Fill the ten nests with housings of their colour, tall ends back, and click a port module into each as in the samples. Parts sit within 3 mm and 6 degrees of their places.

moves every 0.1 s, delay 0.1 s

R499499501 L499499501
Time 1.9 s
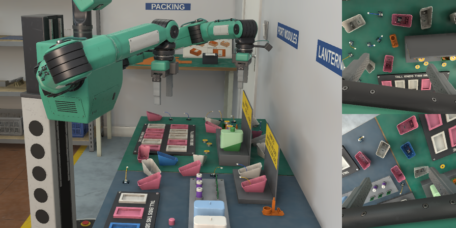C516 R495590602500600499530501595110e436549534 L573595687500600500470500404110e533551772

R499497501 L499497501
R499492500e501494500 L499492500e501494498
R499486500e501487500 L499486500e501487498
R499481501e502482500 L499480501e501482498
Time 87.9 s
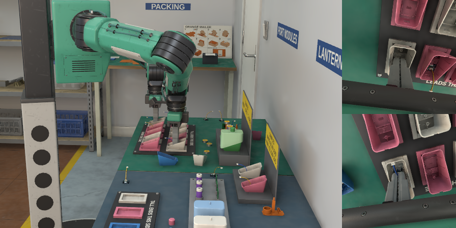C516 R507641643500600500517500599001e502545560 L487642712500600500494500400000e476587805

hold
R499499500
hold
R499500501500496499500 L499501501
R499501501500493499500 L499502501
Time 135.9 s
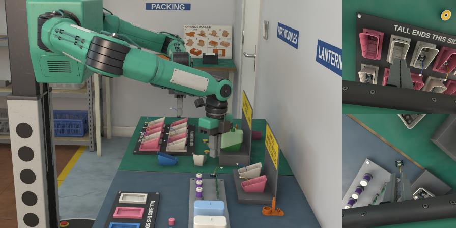C516 R536632585499600500574500567007e460545543 L511628693500600500497500400000e503569786

R499503500 L498504500500502500500
L499500501
hold
hold
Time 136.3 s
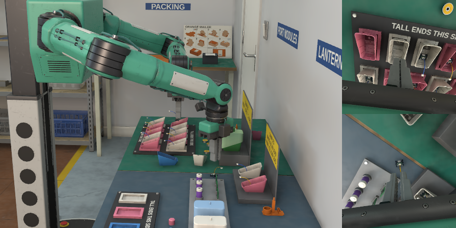C516 R536634584500600501575500566007e460546543 L510630693500600500494500400000e502571785

hold
hold
R500498502 L500499502
R500498503
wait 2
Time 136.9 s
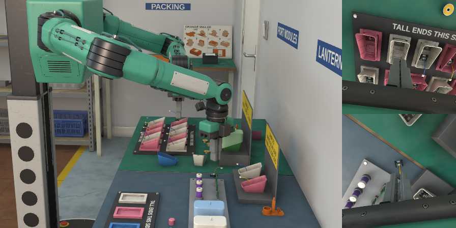C516 R537633585500600500575500567007e460546543 L510630693500600500494500400000e502571786

hold
R499507501499499500513 L498505503
R499516502 L497512504
R499521502 L498518503
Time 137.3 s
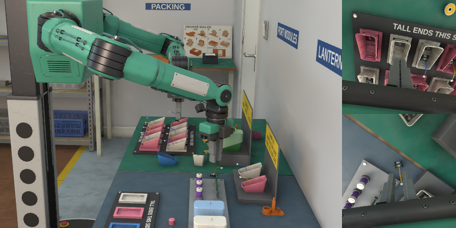C516 R537636585500600500574500567020e460547544 L510632693500600500494500400000e502571786

R499522501 L499520501499499500500
R499517501 L499517501
R499510501 L499511501
L499505501
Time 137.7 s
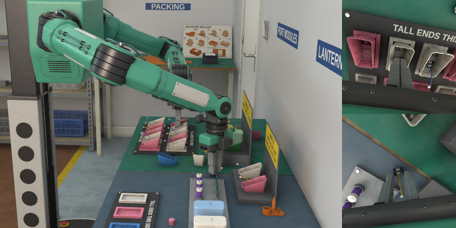C516 R537645585500600500574500567020e462551545 L510640694500600500495500400000e500575787

R499500501
hold
L499499501
R499498501500500500480
L499500501
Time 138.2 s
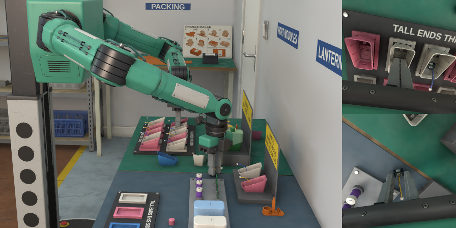C516 R537645585500600500574500567016e462551546 L510641694500600500495500400000e500576787

L499502501
L499503501
L499504501
L499506501
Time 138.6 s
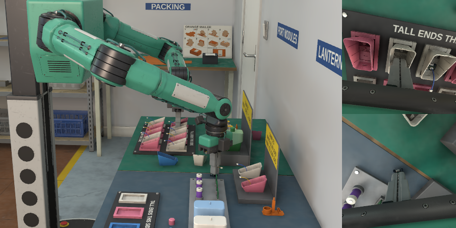C516 R537645585500600500574500567001e462551546 L510642694500600500495500400000e500577787

L499507501e501501497
L498509501
L498512501
L499511501
